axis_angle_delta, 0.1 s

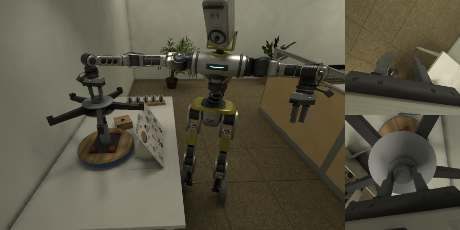R 352 -630 386, 0 0 -100, 13 -99 0, 43. L 320 389 405, 29 0 -96, 63 -75 19, 52. Base. Camera 1157 56 839, -83 -24 -51, -29 96 1

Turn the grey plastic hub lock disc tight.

right position: 0.0 -0.1 0.0; rotation: -0.86 -0.50 0.00 0.7; gripper: 5.8
left position: 0.0 0.0 0.0
base: 0.0 0.0 0.0
